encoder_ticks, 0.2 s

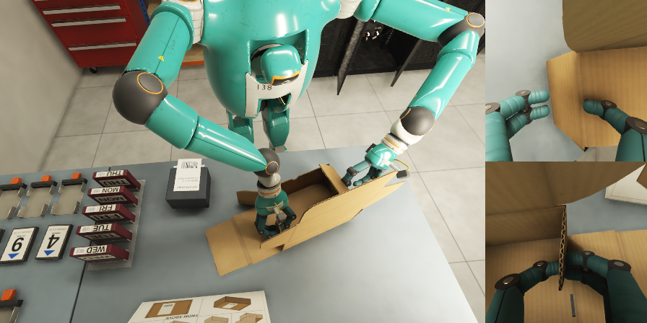R joints 98 45 -114 103 -131 48 10, 531 -127 29, 50 3 -87, 5 -100 0, 0, tips 0 -11 129, 12 6 131, -12 4 130. L joints 65 66 -72 106 -88 34 -42, 481 118 81, 26 -61 -75, -6 -78 62, 44, tips 0 31 129, 12 -30 130, -12 -30 130. Torso joints 484. Base. Camera 690 -252 717, -52 12 -85, 27 96 -3
3159,2559,752,3217,561,2595,2157,0,0,-11,129,12,6,131,-12,4,130,2792,2800,1224,3259,1047,2440,1572,44,0,31,129,12,-30,130,-12,-30,130,484,0,0,2048

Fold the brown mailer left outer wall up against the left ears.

3157,2559,752,3214,557,2590,2156,0,0,-3,125,12,-4,123,-12,-5,125,2843,2739,1175,3269,871,2469,1757,45,0,31,129,12,-30,130,-12,-31,131,484,0,0,2048
